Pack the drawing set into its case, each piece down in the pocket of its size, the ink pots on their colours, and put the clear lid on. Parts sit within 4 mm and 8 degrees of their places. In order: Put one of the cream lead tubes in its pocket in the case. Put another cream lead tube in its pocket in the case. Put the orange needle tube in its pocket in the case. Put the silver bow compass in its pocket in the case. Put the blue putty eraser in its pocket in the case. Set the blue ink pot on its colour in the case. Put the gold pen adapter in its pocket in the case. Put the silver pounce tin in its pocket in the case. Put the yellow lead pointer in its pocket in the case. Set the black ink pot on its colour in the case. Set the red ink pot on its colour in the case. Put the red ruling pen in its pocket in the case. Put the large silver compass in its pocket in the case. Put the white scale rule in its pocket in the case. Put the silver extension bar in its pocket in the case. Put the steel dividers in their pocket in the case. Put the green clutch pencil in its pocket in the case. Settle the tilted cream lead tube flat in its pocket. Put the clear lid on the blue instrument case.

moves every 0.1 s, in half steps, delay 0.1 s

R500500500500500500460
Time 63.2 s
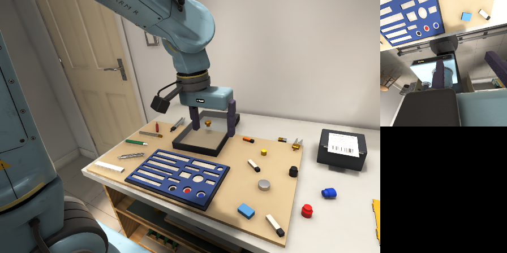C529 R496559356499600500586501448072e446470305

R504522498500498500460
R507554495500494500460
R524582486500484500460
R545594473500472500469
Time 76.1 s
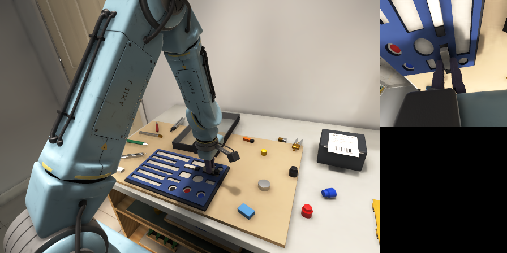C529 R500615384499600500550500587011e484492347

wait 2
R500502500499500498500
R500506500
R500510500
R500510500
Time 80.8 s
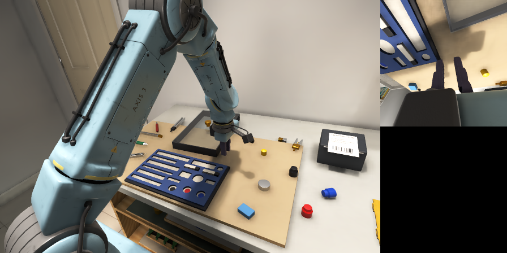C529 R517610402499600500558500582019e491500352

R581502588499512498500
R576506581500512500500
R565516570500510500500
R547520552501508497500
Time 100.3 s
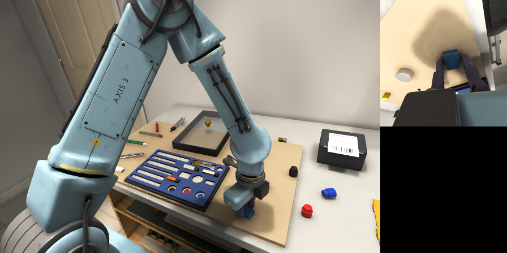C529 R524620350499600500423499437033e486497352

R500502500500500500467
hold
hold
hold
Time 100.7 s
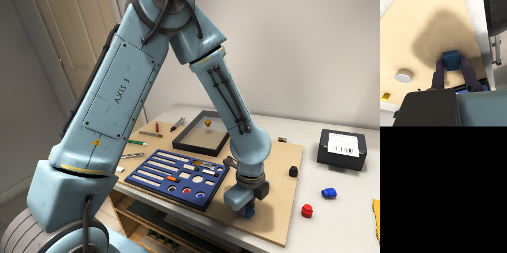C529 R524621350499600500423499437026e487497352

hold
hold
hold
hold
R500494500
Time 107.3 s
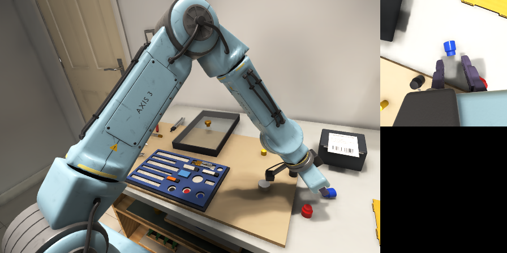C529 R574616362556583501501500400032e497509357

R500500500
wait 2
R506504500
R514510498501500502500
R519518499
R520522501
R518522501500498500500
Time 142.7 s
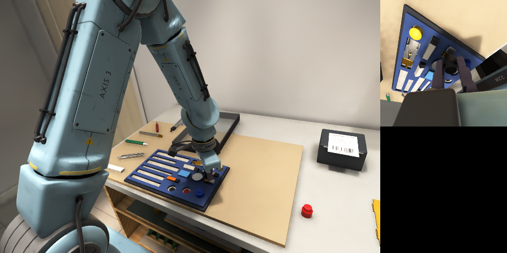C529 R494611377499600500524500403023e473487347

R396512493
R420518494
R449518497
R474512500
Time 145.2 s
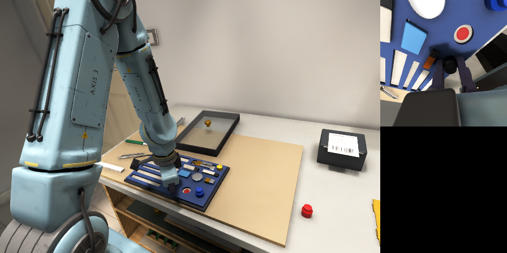C529 R469618375499600500525500403024e461488355

R500490500
R500480500
R500466500
R507464497
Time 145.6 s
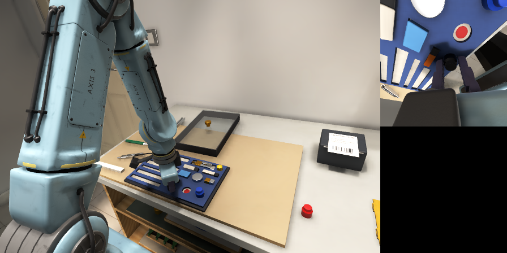C529 R469616375499600500525500403026e460486353

R523474493
R549486487500500500505
R574494476
R596498470
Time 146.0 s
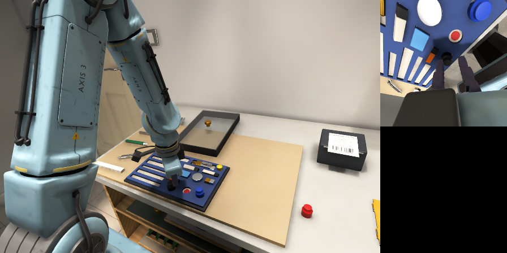C529 R474610374499600500525500403027e461483346

R611500465500502500500
R617500463e574512465
R619500462
R619500462
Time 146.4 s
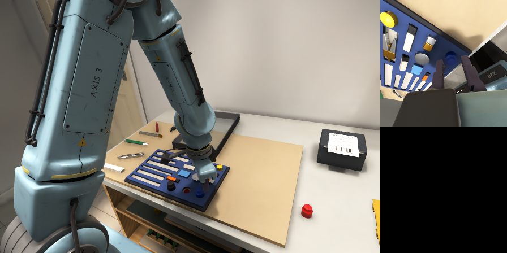C529 R497609367498600501524501403031e476484340

R619500462
R616500461497502499500
R617500463
R617502463
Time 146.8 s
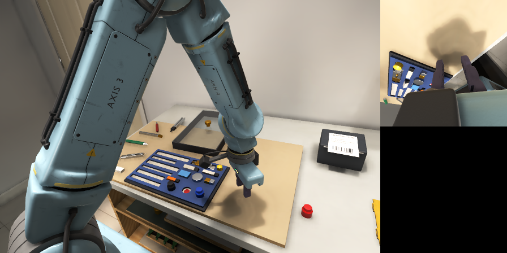C529 R523609359498600500524501403031e490489333

R617502463
R603508467
R586516472
R562520481
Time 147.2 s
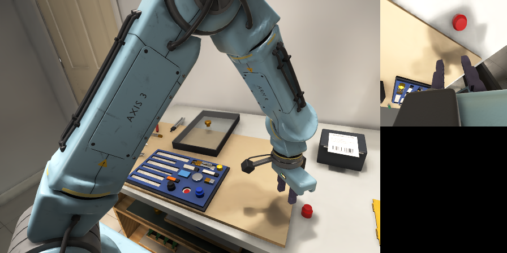C529 R548610351499600500524501403031e503496328

R535514490
R514508497
hold
hold
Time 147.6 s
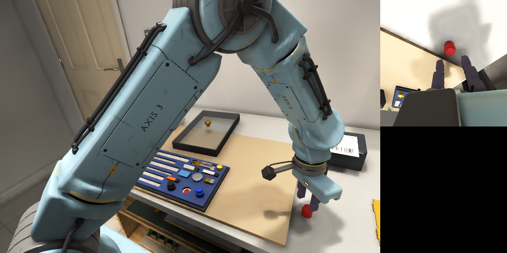C529 R557613348499600500524501403031e509500326

R500500500
hold
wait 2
R503508501
R507518501
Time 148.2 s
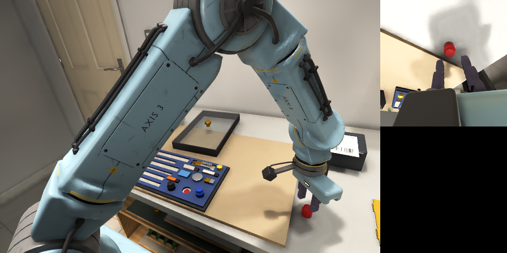C529 R557614348499600500524501403031e509501326

R507526501
R506530500
R504532500
R503526501
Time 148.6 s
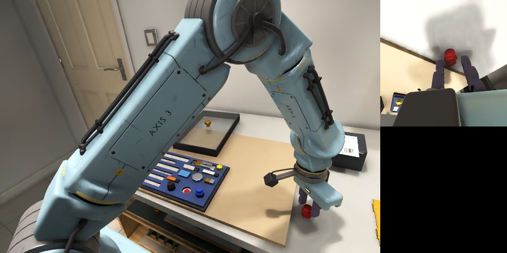C529 R558619348499600500523501403031e512504328

R500518500
R500510500
R500504500
hold
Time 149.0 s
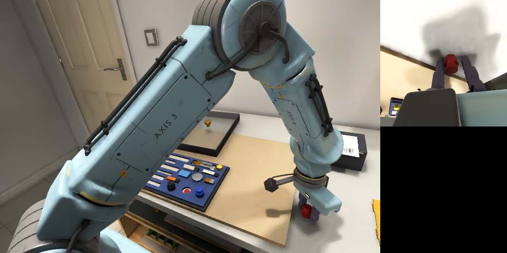C529 R559623348499600501523501403031e514507328

R500500500500500500468
hold
hold
hold
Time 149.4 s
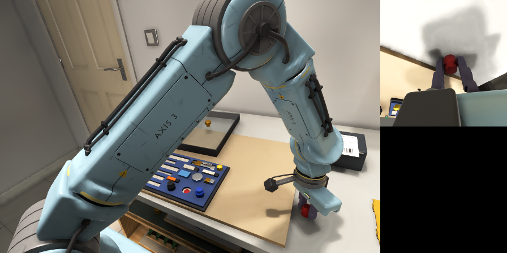C529 R559623349499600500523501403024e514507328

hold
hold
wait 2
R500492500
R496480502
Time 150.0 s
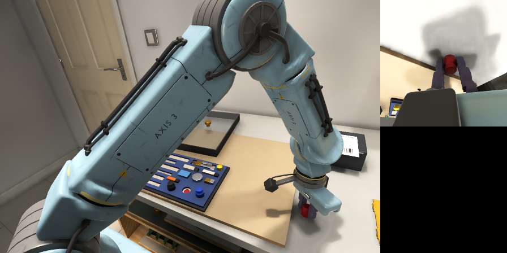C529 R559623349499600500523501403023e514507328

R484458504
R468440511
R440434518
R415438526
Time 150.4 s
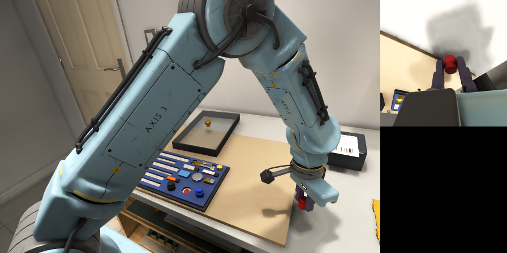C529 R555615350499600501523501403023e508501328

R396458532
R389480535e437460509
R383494537501498502500e441468513
R385498536e441474520
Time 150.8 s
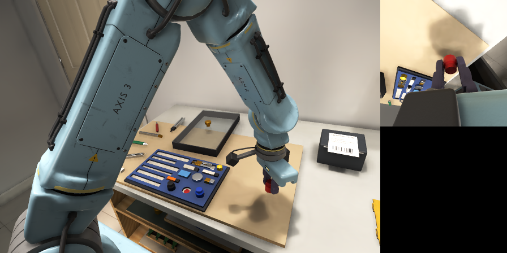C529 R534605356499600500524500403023e493489329

R385500536
R385500536
R385500536
R387502535
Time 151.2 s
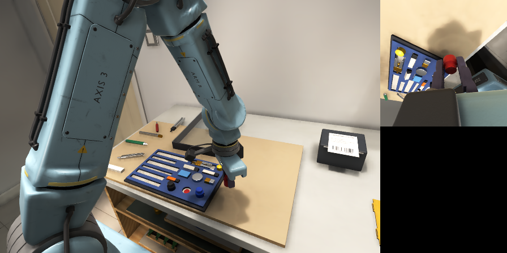C529 R508605364499600500524500403023e479484334

R394510532500498500500
R412520527
R435534520
R461542511
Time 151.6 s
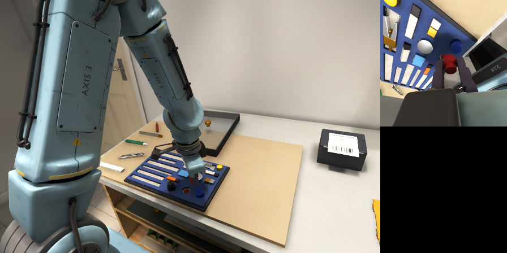C529 R485607370499600500525500403023e467482341

R483534505
R494520502
R500508500
hold
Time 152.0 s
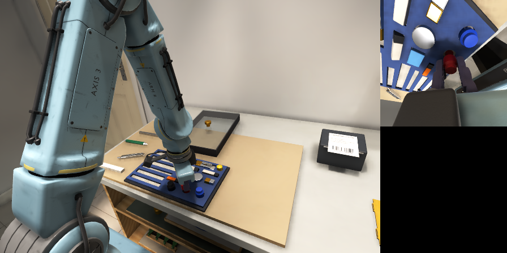C529 R480614372499600500525500403023e468486348

hold
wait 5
R503502501
R503506501
R502510499
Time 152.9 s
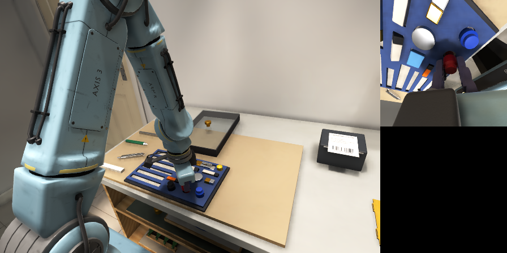C529 R480615372499600500525500403023e468486349

R500510500
R500510500
R500510500
R499508498
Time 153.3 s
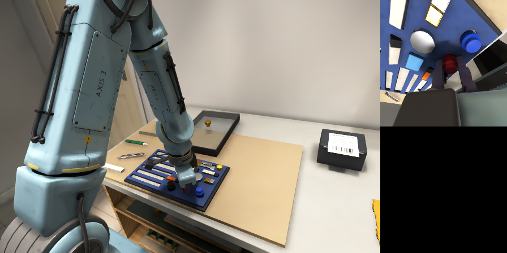C529 R480617372499600500525500403023e469488351

hold
hold
hold
R501500502500500500510
R501500502500500500503
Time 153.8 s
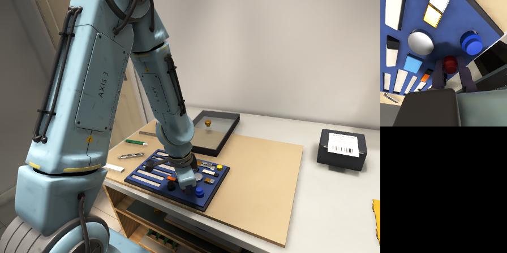C529 R480618372499600500525500403023e470489352

R500496500
R500488500
R500470500
R500448500
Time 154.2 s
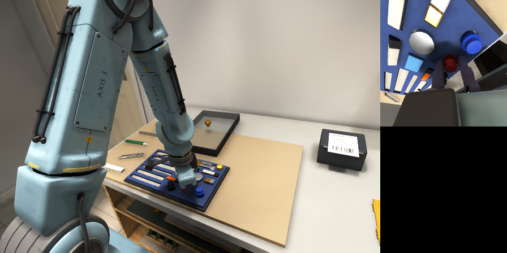C529 R480617372499600500525500403026e469488351

R499428498501500497500
R502414499
R500428500
R500468500
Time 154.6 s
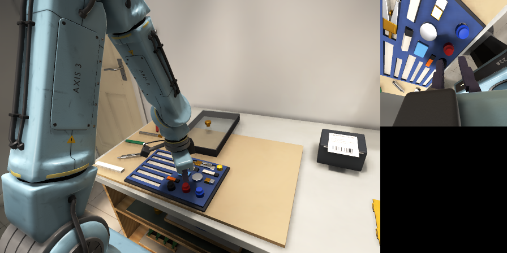C529 R481602372500600500525500403026e461479338

hold
hold
hold
R500500500 B500504500
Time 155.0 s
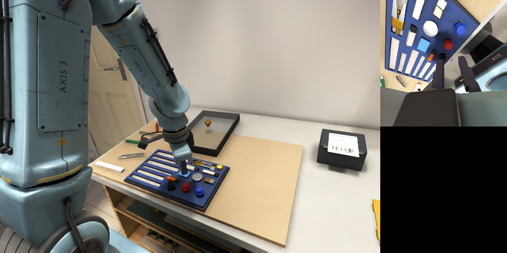C529 R481598372500600500525500403026e459477334

B500516500
B500531500
B500543500
B500547500
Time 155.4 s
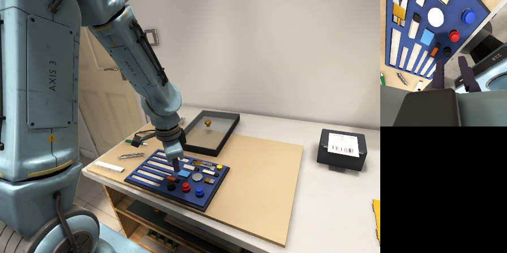C529 R473598377500600500525500403026e454477338

B500542500
B500530500
B500513500
hold
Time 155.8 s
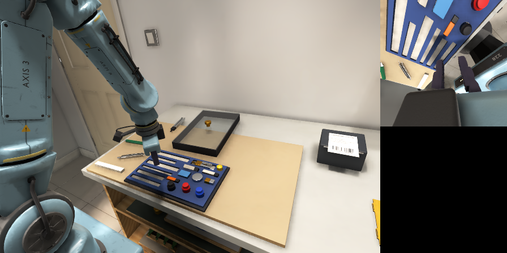C529 R459598385500600500525500403026e438477347

hold
hold
hold
hold
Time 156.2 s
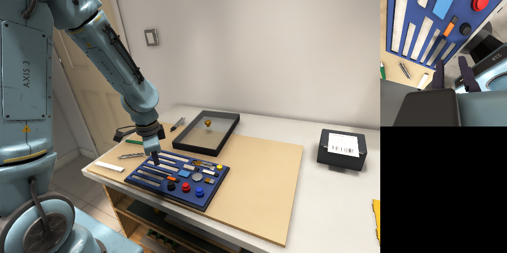C529 R459598385500600500525500403026e438477347

R499500507500496500495
R497500519500492500500
R492500544500480500500
R486500573500466500500
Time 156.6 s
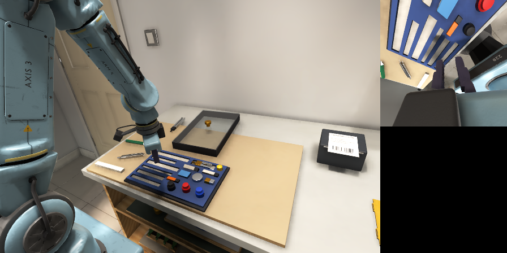C529 R459598388500600500530500405021e438478348

R480504599500454500500
R476508616500446500500
R475516625500442500500
R474524627500440500500
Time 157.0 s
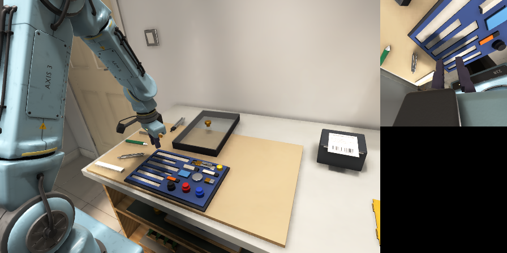C529 R454599410500600500562500422021e440483359

R474530627500440500500
R474532627500440500500
R474532627500440500500
R475532629500440500500
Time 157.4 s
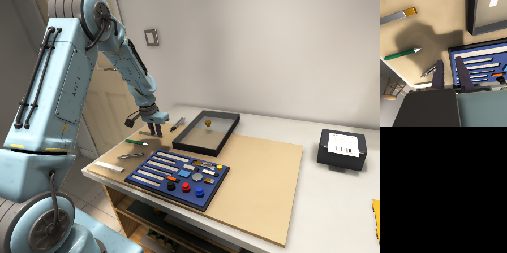C529 R448605438499600500590500457021e443496377

R474532627500442500500
R474532623502442499500
R478530606502450499500
R482524587502460499500
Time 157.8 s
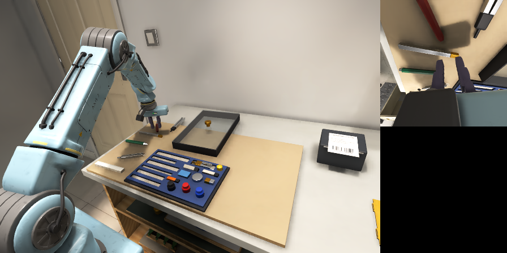C529 R443612465499600499600501500021e443515394

R490516556500474500500
R495508526501486502500
R499502509
R501500502502500499500
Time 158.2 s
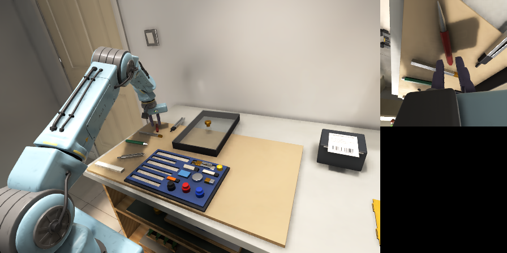C529 R441615475498600500599502517021e442528402

R500500500
hold
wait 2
R500504511
R499510520
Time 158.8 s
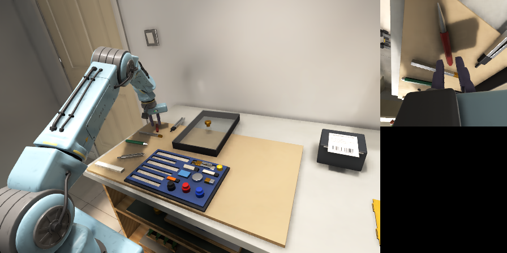C529 R441615475499600500599501517021e442528402

R498518522
R498520520
R497520514
R499516507
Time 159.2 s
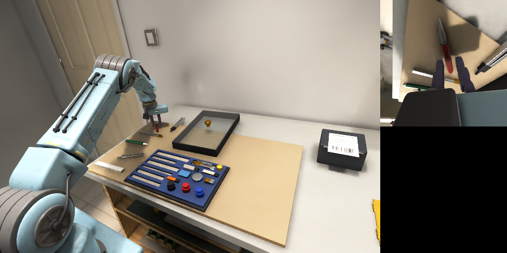C529 R441618480499600500599501517021e441534405

R501510502
R501506502
hold
hold
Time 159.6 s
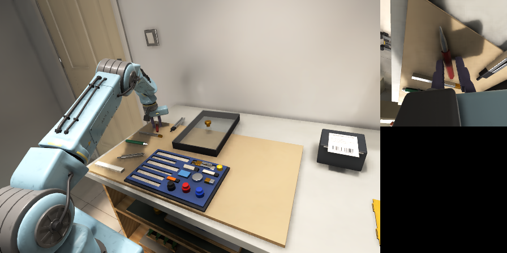C529 R440620481499600500599501517021e440537406

R500500500500502500479
hold
R500500500500500500500
hold
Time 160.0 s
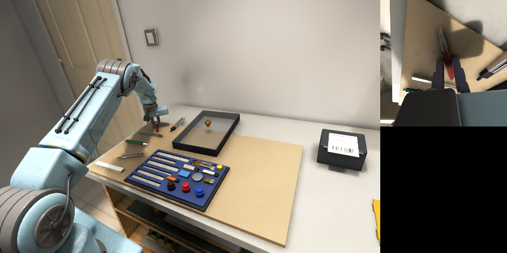C529 R440621481499600500599501516013e440537406

hold
hold
hold
hold
R499490498
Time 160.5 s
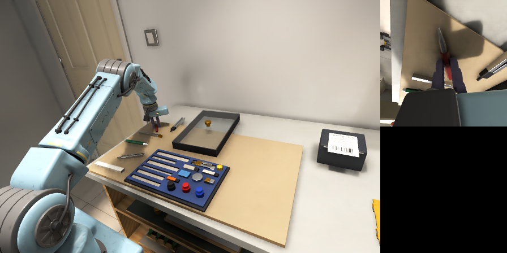C529 R440621481499600500599501516012e440537406

R500478496500504500500
R506460483500516500500
R511446468500532500500
R517442441500556500500
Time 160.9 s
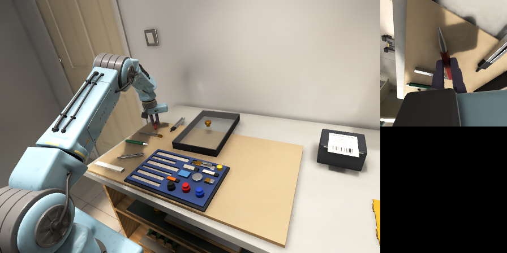C529 R441614478499600500600501507012e440532404

R521454418500576500500
R526474405501588502500
R528490398499596503500
R530498393498600501500
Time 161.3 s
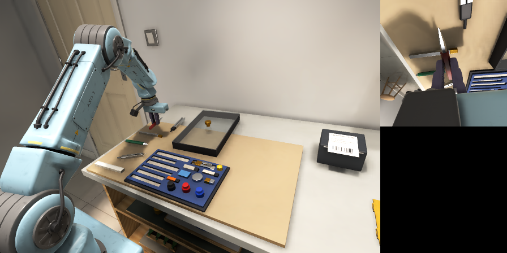C529 R446606460499600501587502450012e441513393

R528498394500600500500
R528500394500602500500
R528500394499600503500
R527508396499598503500
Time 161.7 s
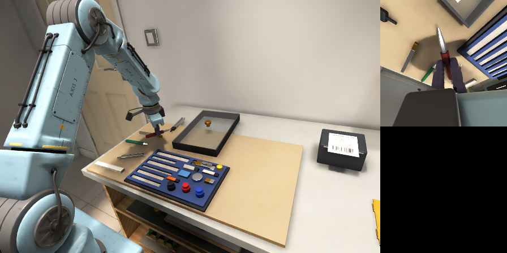C529 R452606437499600501529501404012e438499382

R526516399498596501500
R523532413498584501500e502488484
R519542430498568501500
R512536456500542500500
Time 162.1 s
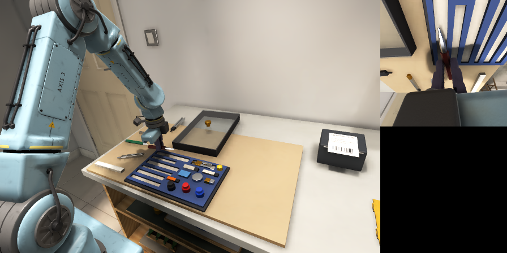C529 R457611417498600500463500407012e436493375

R504522479500520500500
R503510492
hold
R500500500500500500500
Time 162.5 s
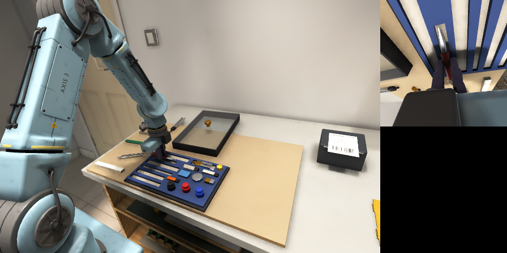C529 R459616412498600500449499414012e438494377

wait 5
R498502501
R498504501
R500508500
R500508500
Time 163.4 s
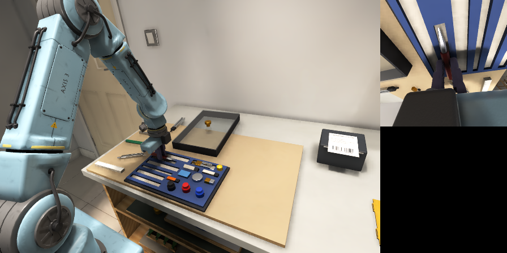C529 R458616412498600500449499414012e438495377

R500508500
R500506500
R500504500
R500504500
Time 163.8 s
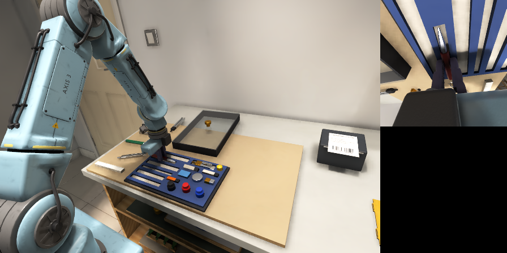C529 R458618412498600500449499414012e438496378

hold
hold
R500500500499500498510
R500500500499500498503
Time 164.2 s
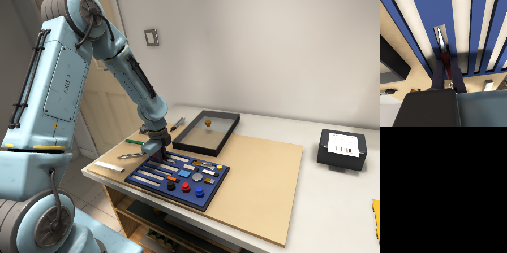C529 R458618412498600500449499414012e438496378

R500500500
R502492499
R500482500
R500462506500496500500
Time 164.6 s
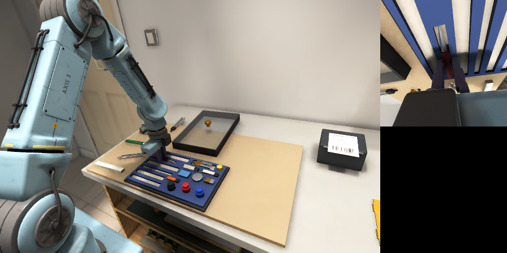C529 R459618412499600500449499414015e438495378

R500448517500488500500
R501448540500468500500
R502460568500448500511
R504480595500428500500
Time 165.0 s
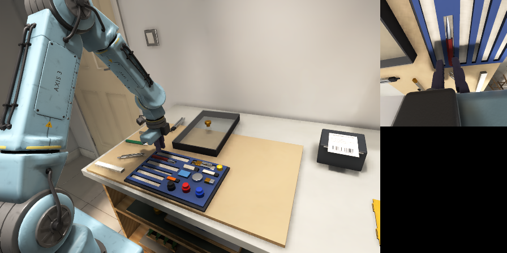C529 R459608417499600500460500408015e435492374

R506494614500410500500
R508500624500404500500
R506502625500404500500
R503510624500406500500
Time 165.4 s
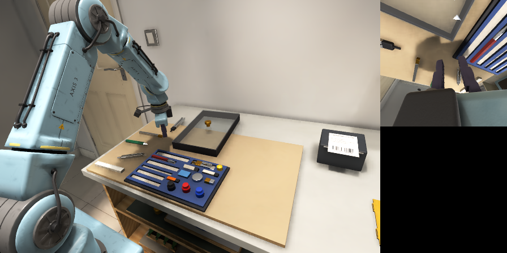C529 R460605440499600500522500403026e441500382

R503520618499410498500
R504534604502420499500
R502544585502434499500
R502538553500456500500
